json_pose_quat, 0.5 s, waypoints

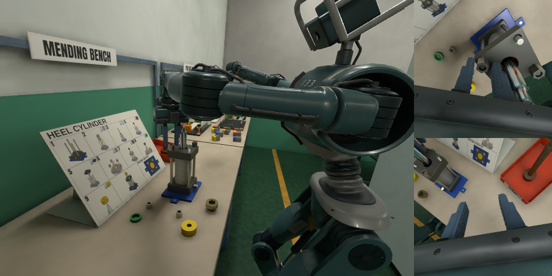R 468 -241 309, 45 45 -77, 71 -71 0, 49. L 524 61 202, 0 1 -100, -78 -63 0, 27. Base. Camera 255 674 430, 22 -93 -30, -97 -24 5
{"right": {"position": [0.468, -0.241, 0.309], "rotation": [0.130, -0.870, -0.360, -0.311], "gripper": 0.049}, "left": {"position": [0.524, 0.061, 0.202], "rotation": [0.004, -0.903, 0.429, 0.003], "gripper": 0.027}, "base": [0.000, 0.000, 0.000]}

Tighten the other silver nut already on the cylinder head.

{"right": {"position": [0.469, -0.241, 0.309], "rotation": [0.129, -0.869, -0.361, -0.314]}, "left": {"position": [0.524, 0.061, 0.188]}}
